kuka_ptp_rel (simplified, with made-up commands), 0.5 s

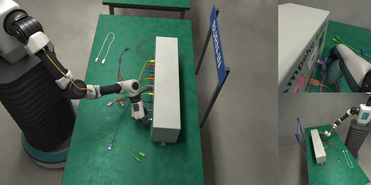R joints -6 42 64 0 -78 154, 233 -707 38, 24 -41 -88, -84 -54 2, 2, tips 17 34 107, 18 57 108, 7 45 63, -10 43 55, -22 42 51. Torso joints 439. Base. Camera -389 -1089 1344, 46 34 -82, 62 -78 3

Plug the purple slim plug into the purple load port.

PTP_REL {A1 2.00, A2 -0.63, A3 -1.83, A4 -1.00, A5 -1.25, A6 -2.57}
GRIP(0.0)
